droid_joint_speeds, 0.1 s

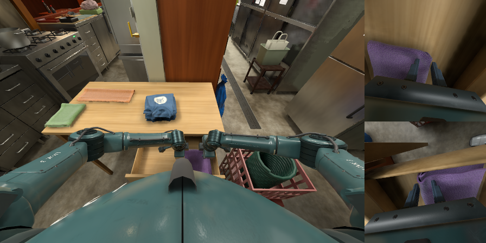R joints 54 33 -95 93 45 -60 -18, 434 -122 715, 22 7 -97, -98 1 -22, 30. L joints 55 15 -97 82 44 -65 -10, 434 7 715, 23 -7 -97, 97 2 22, 30. Torso joints 424. Base. Head 0 49. Camera 107 0 1349, 66 0 -75, 0 -100 0

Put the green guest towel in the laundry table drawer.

[0.00, 0.00, 0.00, 0.00, 0.00, 0.00, 0.00, 0.72, 0.00, 0.00, 0.00, 0.00, 0.00, 0.00, 0.00, 0.73, 0.000, 0.000, 0.000, 0.00, 0.00, 0.00]
